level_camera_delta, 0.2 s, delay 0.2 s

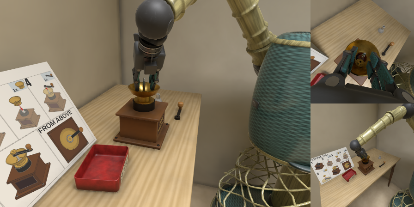R -30 179 606, -12 81 57, 98 0 20, 38. Camera 388, 1 39 92, 100 -3 0

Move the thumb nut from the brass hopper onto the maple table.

R500502500
